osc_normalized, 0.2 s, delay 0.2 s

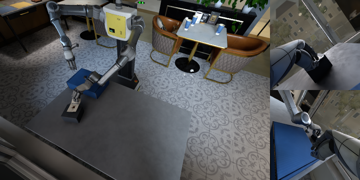R 671 -113 173, 18 19 -97, 68 69 26, 3, tips 17 41 134, 25 60 136, 7 61 136, -11 61 131. L 900 74 95, 61 -7 -79, -78 9 -62, 2, tips 17 -43 133, 24 -59 133, 6 -63 134, -11 -59 131. Base. Camera 1280 699 947, -61 -23 -76, -42 91 6

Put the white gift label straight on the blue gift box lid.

[0.000, 0.000, 0.000, 0.000, 0.000, 0.000, 0.94, 0.000, 0.000, 0.000, 0.000, 0.000, 0.000, 0.000, 0.000, 0.000, 0.000, 0.000, 0.000, -0.080, -0.028, 0.132, 0.000, 0.000, 0.000, 1.00, 0.003, -0.014, -0.001, -0.006, 0.015, -0.005, 0.000, 0.011, 0.000, 0.000, 0.000, 0.000, 0.000, 0.000, 0.000]
